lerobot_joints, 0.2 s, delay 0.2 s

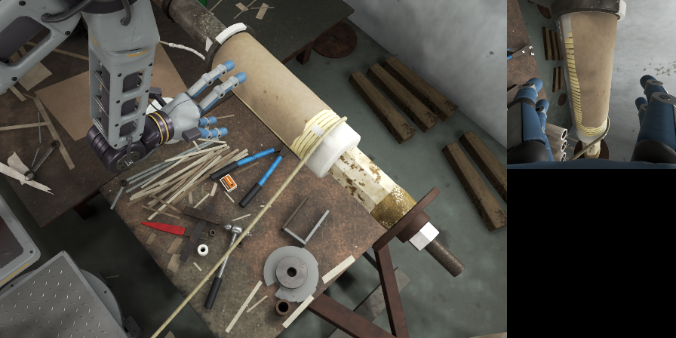R joints 12 56 140 -9 -87 -4, 699 -74 564, 95 -4 -32, 32 1 95, 126, tips 18 -78 144, 18 78 145, -18 78 144, -18 -78 145. Torso joints 584. Camera 379 -470 1321, 31 29 -90, 75 -66 5
{"j1.pos": 12.2, "j2.pos": 56.3, "j3.pos": 139.8, "j4.pos": -9.5, "j5.pos": -87.2, "j6.pos": -4.0, "grip.pos": 100, "thumb_x.pos": 18.5, "thumb_y.pos": -78.1, "thumb_z.pos": 144.2, "index_x.pos": 18.4, "index_y.pos": 77.8, "index_z.pos": 144.7, "middle_x.pos": -18.4, "middle_y.pos": 77.7, "middle_z.pos": 144.4, "ring_x.pos": -18.4, "ring_y.pos": -77.8, "ring_z.pos": 144.8, "t1.pos": 584.1}

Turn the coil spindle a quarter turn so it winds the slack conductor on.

{"j1.pos": 9.7, "j2.pos": 58.6, "j3.pos": 136.5, "j4.pos": -6.8, "j5.pos": -86.8, "j6.pos": -2.6, "grip.pos": 100, "thumb_x.pos": 18.5, "thumb_y.pos": -78.6, "thumb_z.pos": 144.2, "index_x.pos": 18.4, "index_y.pos": 78.1, "index_z.pos": 144.5, "middle_x.pos": -18.4, "middle_y.pos": 78.4, "middle_z.pos": 144.7, "ring_x.pos": -18.4, "ring_y.pos": -78.1, "ring_z.pos": 144.6, "t1.pos": 584.2}
